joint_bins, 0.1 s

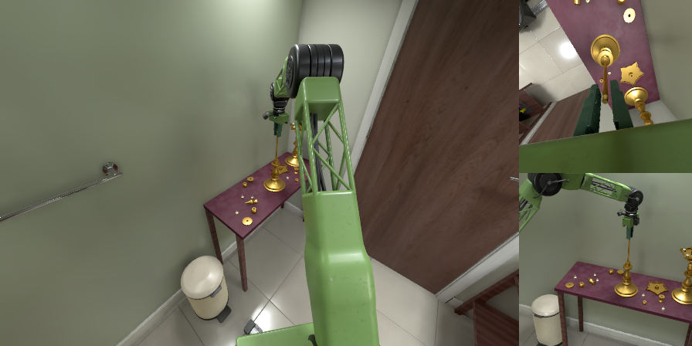R joints 4 41 72 0 67 -123, 984 -68 1064, 0 0 -100, 88 48 0, 17. Torso joints 566. Base. Head -9 35. Camera 27 182 1504, 81 -12 -58, -15 -99 0

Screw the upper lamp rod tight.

128 128 128 128 128 95 43 128 128 128 128 128 128
